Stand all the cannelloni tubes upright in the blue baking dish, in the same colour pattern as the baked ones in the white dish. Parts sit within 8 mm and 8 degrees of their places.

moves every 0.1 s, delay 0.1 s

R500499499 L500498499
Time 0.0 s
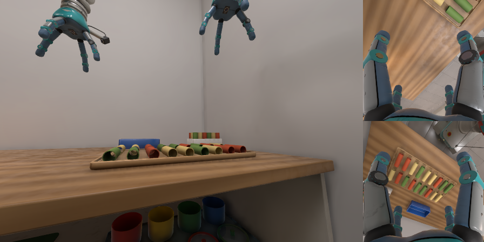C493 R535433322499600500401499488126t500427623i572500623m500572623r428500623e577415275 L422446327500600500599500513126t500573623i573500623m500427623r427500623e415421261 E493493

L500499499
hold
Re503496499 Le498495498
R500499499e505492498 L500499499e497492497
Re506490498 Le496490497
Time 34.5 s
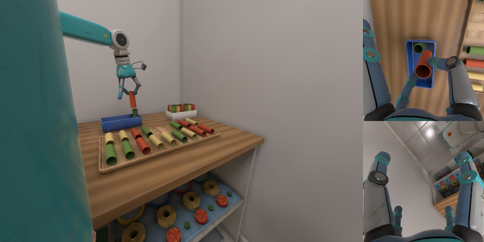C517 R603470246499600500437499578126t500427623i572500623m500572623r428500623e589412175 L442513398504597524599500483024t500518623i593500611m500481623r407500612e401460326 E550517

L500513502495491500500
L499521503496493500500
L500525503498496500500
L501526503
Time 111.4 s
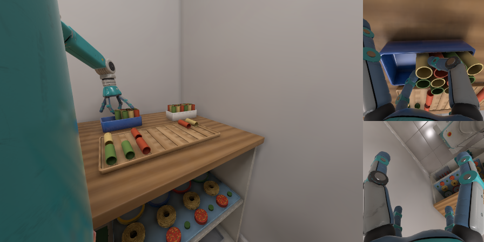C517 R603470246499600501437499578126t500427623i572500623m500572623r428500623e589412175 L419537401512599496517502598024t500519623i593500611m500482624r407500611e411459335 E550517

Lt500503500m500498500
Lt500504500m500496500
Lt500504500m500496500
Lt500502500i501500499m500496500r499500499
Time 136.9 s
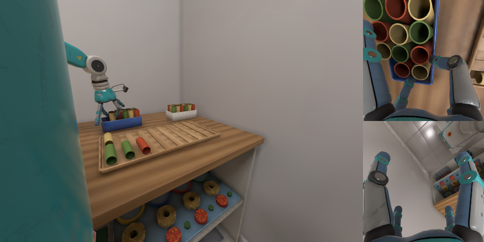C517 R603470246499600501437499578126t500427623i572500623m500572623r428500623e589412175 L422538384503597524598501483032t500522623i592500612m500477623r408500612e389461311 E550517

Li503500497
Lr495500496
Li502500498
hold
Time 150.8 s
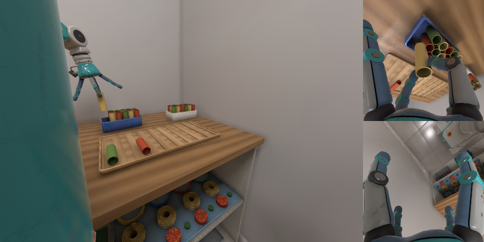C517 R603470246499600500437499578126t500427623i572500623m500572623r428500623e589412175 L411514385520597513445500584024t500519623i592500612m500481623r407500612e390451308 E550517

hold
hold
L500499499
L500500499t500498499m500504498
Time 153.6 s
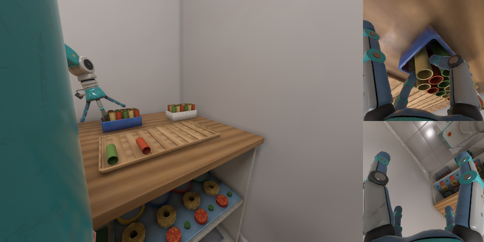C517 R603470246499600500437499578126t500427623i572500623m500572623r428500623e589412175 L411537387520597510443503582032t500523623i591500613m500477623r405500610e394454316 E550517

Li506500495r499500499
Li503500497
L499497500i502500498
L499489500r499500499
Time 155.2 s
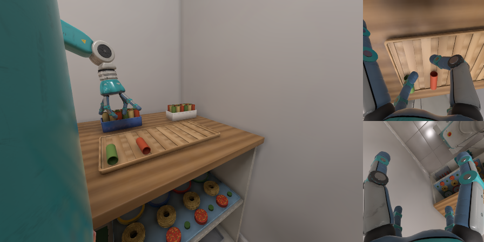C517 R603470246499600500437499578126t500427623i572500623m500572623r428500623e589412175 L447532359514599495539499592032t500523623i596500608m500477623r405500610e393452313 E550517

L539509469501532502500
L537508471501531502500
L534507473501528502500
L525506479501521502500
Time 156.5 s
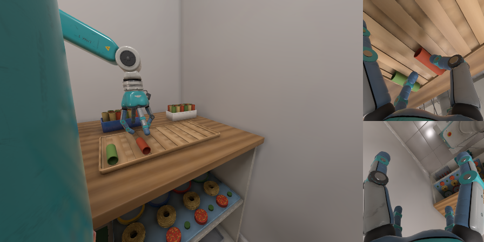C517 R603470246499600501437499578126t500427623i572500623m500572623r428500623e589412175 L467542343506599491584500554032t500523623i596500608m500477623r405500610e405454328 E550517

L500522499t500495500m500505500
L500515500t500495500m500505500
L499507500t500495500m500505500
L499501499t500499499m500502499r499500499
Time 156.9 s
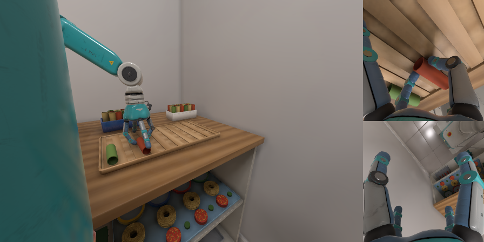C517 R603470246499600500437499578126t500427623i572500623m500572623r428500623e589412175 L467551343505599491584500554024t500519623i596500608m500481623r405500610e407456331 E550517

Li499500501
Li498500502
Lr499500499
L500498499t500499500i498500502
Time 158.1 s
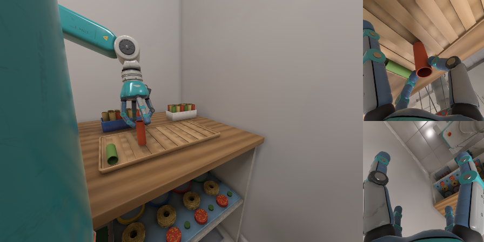C517 R603470246499600500437499578126t500427623i572500623m500572623r428500623e589412175 L470528338512597481584500554024t500519623i591500613m500482623r408500612e400453322 E550517

L479459517500492499500
L465469529500487500500e483502478
L456482537499484500500e486503481
L453493540499483500500e490501485
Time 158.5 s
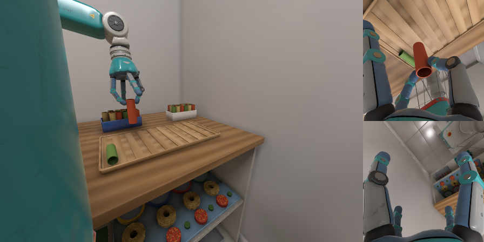C517 R603470246499600501437499578126t500427623i572500623m500572623r428500623e589412175 L457515349517597483574499568024t500519623i591500613m500481623r408500612e393453313 E550517

L451498540500483500500e494499490
L452498540500482500500e497500495
L451498541500482501500e500500500
L453498540500483501500e503500505
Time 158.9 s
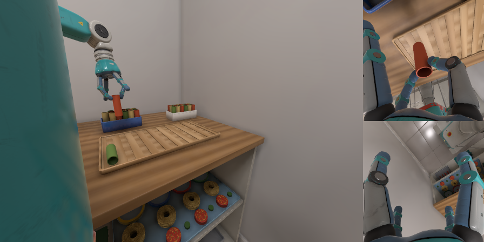C517 R603470246499600501437499578126t500427623i572500623m500572623r428500623e589412175 L435514367521597487553500585024t500519623i591500613m500481623r408500612e391453311 E550517

L453498540500482500500e506500511
L452498540500482500500e510500515
L454498538501483500500e512502519
L459498535501485501500e515503521
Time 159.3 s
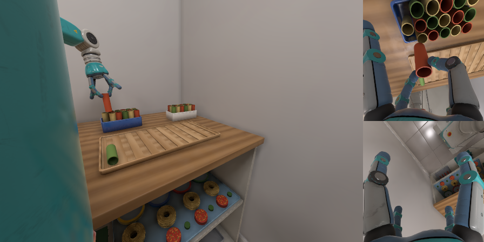C517 R603470246499600500437499578126t500427623i572500623m500572623r428500623e589412175 L415514385524597493528500596024t500519623i591500613m500481623r408500612e395454317 E550517

L470498525500489501500e514503519
L480498516500493500500
L490498508501497500500
hold
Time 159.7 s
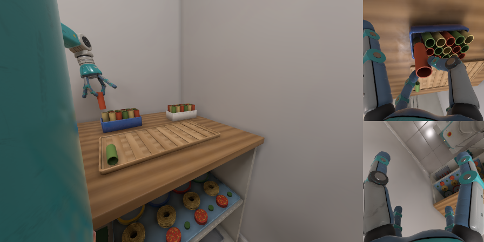C517 R603470246499600501437499578126t500427623i572500623m500572623r428500623e589412175 L406513393524597496517500599024t500519623i591500613m500481623r408500612e400455324 E550517

hold
hold
L502507499500500502500t500496498i503500498m500505498r499500499
L503516499500500503500i501500499m500506497r501500500
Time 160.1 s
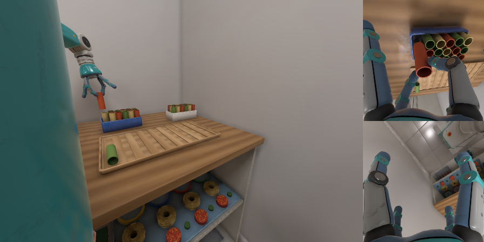C517 R603470246499600500437499578126t500427623i572500623m500572623r428500623e589412175 L406515393523597496517500599024t500519623i591500613m500482623r408500612e400455323 E550517

L503519499i499500500m500507497r502500501
L504517499i498500501m500506498r501500501
L503515498i495500503
L501515498i495500504r499500499
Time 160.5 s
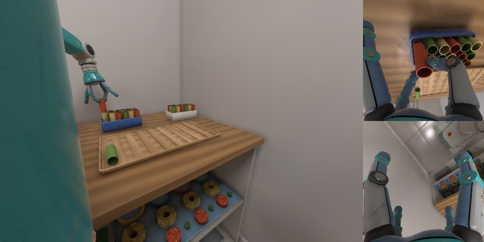C517 R603470246499600500437499578126t500427623i572500623m500572623r428500623e589412175 L407523393521598496517500598022t500518622i589500614m500483622r411500615e400455324 E550517

L500515500t500496499i495500503
L500515500i495500503
L500515500i497500502r502500501
L500516500r503500502
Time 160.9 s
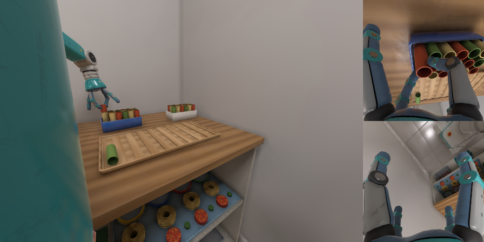C517 R603470246499600501437499578126t500427623i572500623m500572623r428500623e589412175 L407530393521598496517500599022t500518623i584500618m500483623r412500615e402456326 E550517

L499514500r504500503
L499511500
L500511500
L499508500t500497499m500505498r501500500
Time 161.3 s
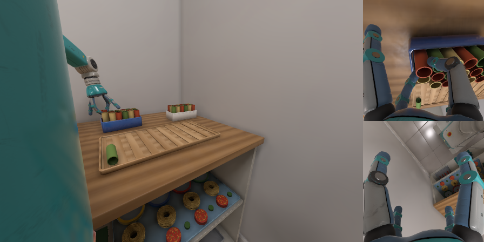C517 R603470246499600500437499578126t500427623i572500623m500572623r428500623e589412175 L407536393521598496517500598022t500518623i583500618m500482623r415500617e404457328 E550517

L499503499t500499500m500502500r499500499
Lt500501500m500499500
Lt500502500m500497500
L500499500t500504500m500496500
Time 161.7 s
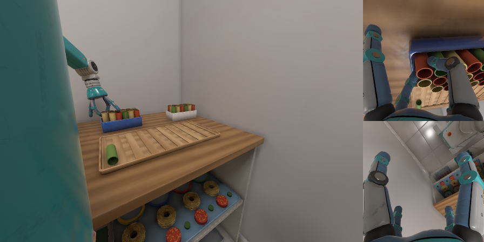C517 R603470246499600501437499578126t500427623i572500623m500572623r428500623e589412175 L407537393521598496517500599025t500519623i583500618m500481623r415500617e404457328 E550517

hold
Li503500498r497500498
Lt500502500i508500495m500498500r494500495
Li510500493r492500494
Li509500493r493500494
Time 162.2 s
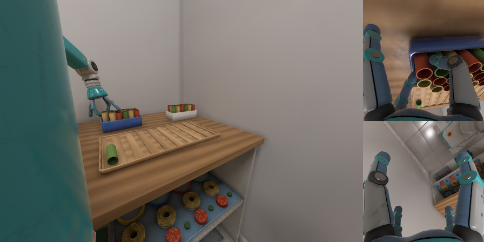C517 R603470246499600500437499578126t500427623i572500623m500572623r428500623e589412175 L407537393521598496517500599031t500523623i588500615m500478623r411500614e404457328 E550517

Lr495500496
Li503500497r497500497
Li503500497r498500498
L500497500
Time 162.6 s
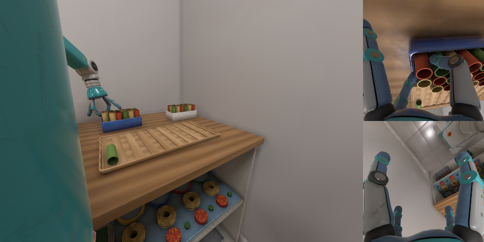C517 R603470246499600500437499578126t500427623i572500623m500572623r428500623e589412175 L407537393521598496517500598033t500523623i592500612m500477623r405500609e404457328 E550517

L500490500r499500500
L499481499
L499470499
L499464499
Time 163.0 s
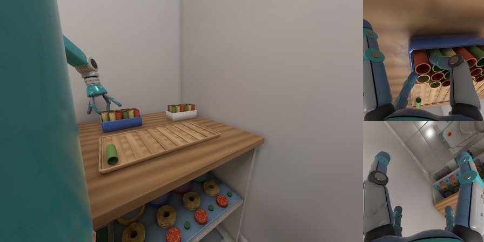C517 R603470246499600500437499578126t500427623i572500623m500572623r428500623e589412175 L407532393521598496517500598033t500523623i592500612m500477623r403500608e402456326 E550517

L499469499
L499479500
L500489500
hold
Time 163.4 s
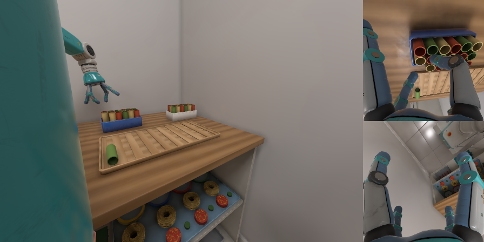C517 R603470246499600500437499578126t500427623i572500623m500572623r428500623e589412175 L407520393521598496517500599033t500523623i592500612m500477623r404500609e400455324 E550517

hold
hold
B496500500
B485500500
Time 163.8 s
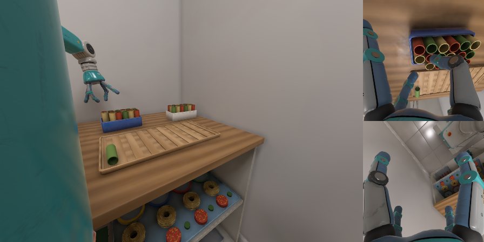C517 R603470247499600500437499578126t500427623i572500623m500572623r428500623e588412175 L407520393521598496517501599033t500523623i592500612m500477623r404500609e400455323 E550517

B470500500
B458500500
B450500501
B448500501
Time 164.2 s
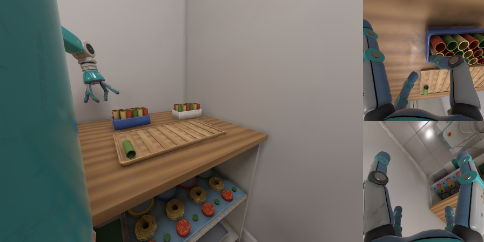C517 R603470246499600500437499578126t500427623i572500623m500572623r428500623e589412175 L407520393521598496517500599033t500523623i592500612m500477623r404500609e400455324 E550517

L500499500 B452500501
B461500501
B475500501
B489500501
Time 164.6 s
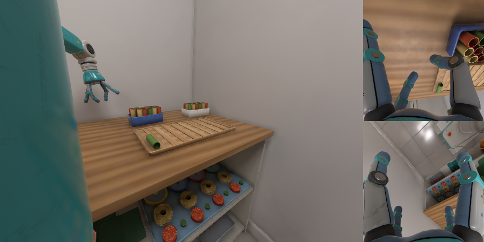C517 R603470246500600501437499578126t500427623i572500623m500572623r428500623e590412176 L407520393522598496517500599033t500523623i592500612m500477623r404500609e401455324 E550517

hold
hold
hold
hold
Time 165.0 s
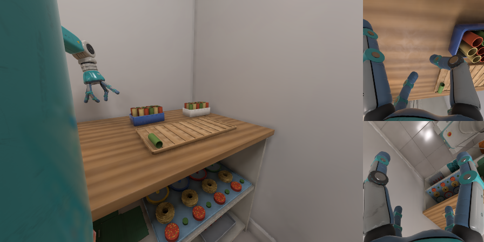C517 R603470246499600501437499578126t500427623i572500623m500572623r428500623e589412175 L407520393521598496517500599033t500523623i592500612m500477623r404500609e400455324 E550517

hold
hold
hold
L500488499
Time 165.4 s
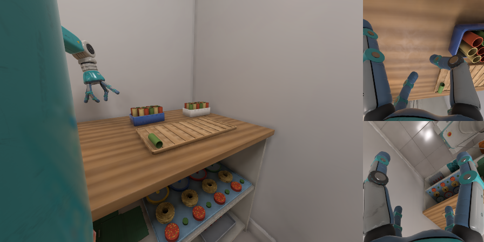C517 R603470246499600500437499578126t500427623i572500623m500572623r428500623e589412175 L407520393521598496517500599033t500523623i592500612m500477623r404500609e400455324 E550517

L505478496500502500500
L520481487501508501500
L536491478501513502500
L546504473501516502500
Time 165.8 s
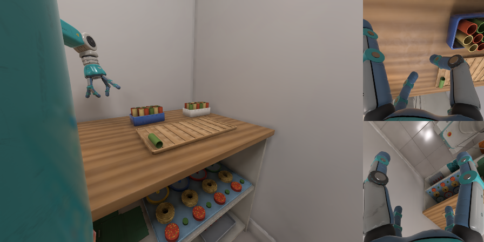C517 R603470246499600500437499578126t500427623i572500623m500572623r428500623e589412175 L416514387519598494528500596033t500523623i592500612m500477623r404500609e397453319 E550517

L549515472502517502500
L551520470502518501500e497501497
L551519470501518501500e500503502
L551519470501518502500e505502508
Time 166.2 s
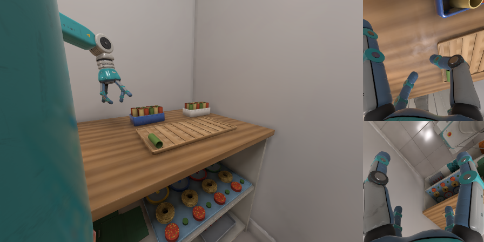C517 R603470246499600500437499578126t500427623i572500623m500572623r428500623e589412175 L438522375515599492552499585033t500523623i592500612m500477623r404500609e396453317 E550517

L550520470501518502500e510502513
L551520470501518501500
L550519471501518501500
L547518472502517501500
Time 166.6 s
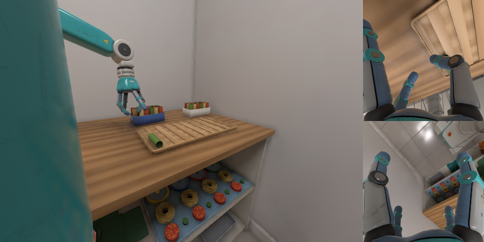C517 R603470246499600500437499578126t500427623i572500623m500572623r428500623e589412175 L460531362509599491574499568033t500523623i592500612m500477623r404500609e402453325 E550517

L543516474502515501500
L531511481501511501500
L520507488500507501500
L509503494500503500500
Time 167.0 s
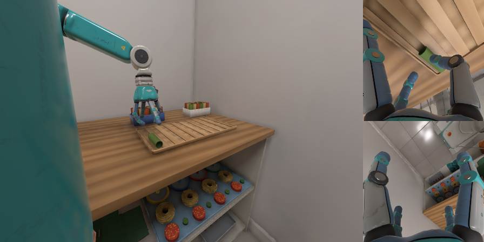C517 R603470246499600500437499578126t500427623i572500623m500572623r428500623e589412175 L475537353505599491584500554033t500523623i592500612m500477623r404500609e410455333 E550517

L503500498
hold
hold
R500499499 L499506500
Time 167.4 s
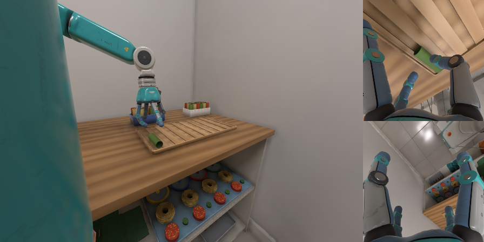C517 R603470246499600500437499578126t500427623i572500623m500572623r428500623e589412175 L476537353506599491585500553033t500523623i592500612m500477623r404500609e411455333 E550517

L499514500
L499522500
L499526500t500496500m500504500
L499522500t500495500m500505500
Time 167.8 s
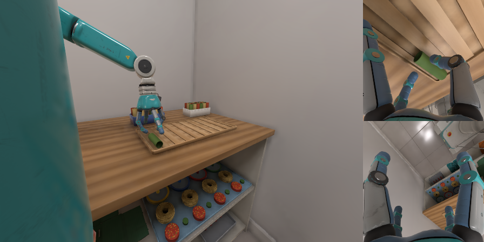C517 R603470246499600500437499578126t500427623i572500623m500572623r428500623e589412175 L475547353506599491585500553032t500523623i592500612m500477623r404500609e413457336 E550517

L500514499t500495500
L499507499t500495500m500505500
Lt500495500m500499500
Lt500499499m500502499
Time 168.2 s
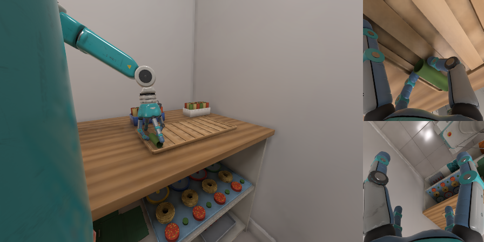C517 R603470246499600501437499578126t500427623i572500623m500572623r428500623e589412175 L475551353506599491585500553023t500518624i592500612m500481624r404500609e415459337 E550517

Li503500497
Li503500498r501500501
L500498499
L502491497505500503500
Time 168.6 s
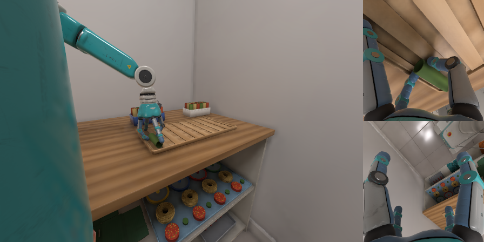C517 R603470246499600500437499578126t500427623i572500623m500572623r428500623e589412175 L475551353506599491585500553024t500518623i594500611m500481623r405500609e415459337 E550517

L503483495510500507500i501500499
L505474492513500508500
L506467490514500508500i499500501
L506465489513500508500
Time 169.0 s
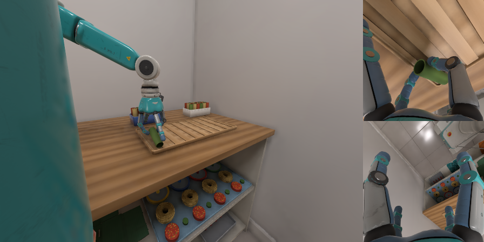C517 R603470246499600500437499578126t500427623i572500623m500572623r428500623e589412175 L477541350495599509585500553024t500518623i595500610m500481623r405500610e415457337 E550517

L505464490512500508500
L502460496507500505500i500500499
L497457504502502502500
L486461518500508500500
